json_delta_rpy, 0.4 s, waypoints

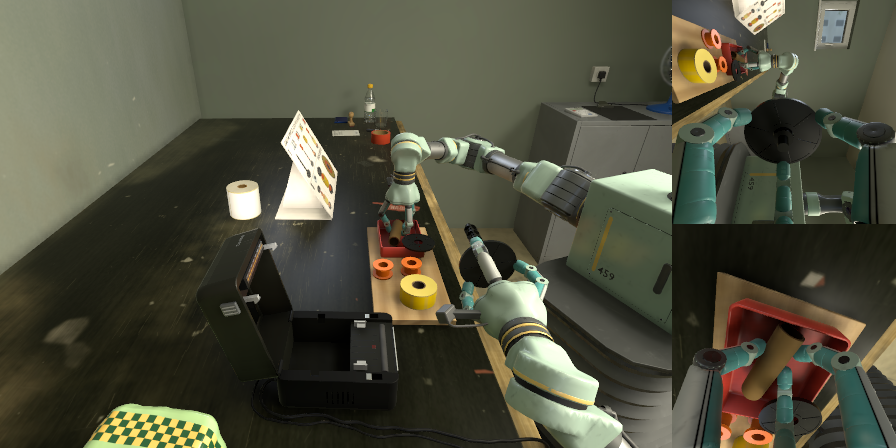R 310 -517 869, 2 3 -100, -84 54 0, 30, tips 0 -31 147, 16 11 144, -16 10 145. L 421 -25 1080, -37 -93 0, 47 -19 86, 80, tips 0 47 146, 42 -25 146, -42 -25 146. Base. Camera 824 402 1456, -28 -83 -48, -94 33 -1

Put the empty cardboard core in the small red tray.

{"right": {"position": {"x": 0.0, "y": -0.5, "z": -8.1}, "rotation": {"roll": 0.1, "pitch": -0.1, "yaw": 0.0}, "grip": 0.10, "thumb": {"thumb_x": 0.0, "thumb_y": 13.4, "thumb_z": -4.5}, "index": {"index_x": 0.8, "index_y": -7.7, "index_z": -1.1}, "middle": {"middle_x": -1.1, "middle_y": -7.7, "middle_z": -1.3}}, "left": {"position": {"x": 0.0, "y": 0.1, "z": 0.1}, "grip": 0.46, "thumb": {"thumb_x": 0.0, "thumb_y": -29.2, "thumb_z": -7.7}, "index": {"index_x": -39.8, "index_y": 20.3, "index_z": -15.0}, "middle": {"middle_x": 40.9, "middle_y": 20.1, "middle_z": -16.0}}, "base": {"forward": 0.0, "left": -0.1, "turn_left": 0.0}}
